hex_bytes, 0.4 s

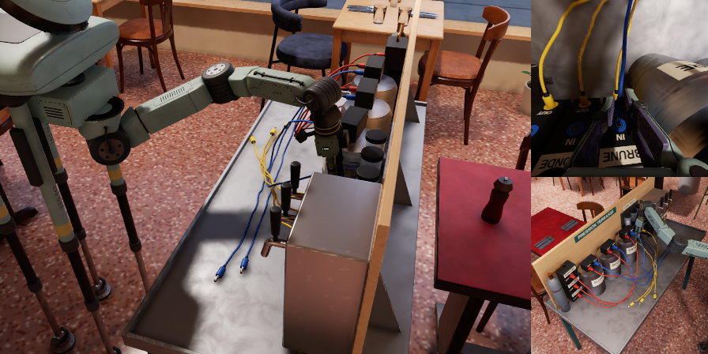R 183 750 974, 22 98 5, 29 -11 95, 15. Base. Camera 922, 0 62 79, 100 0 0

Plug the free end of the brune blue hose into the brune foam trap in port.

74D8078227FD7E67FAFFF800800800
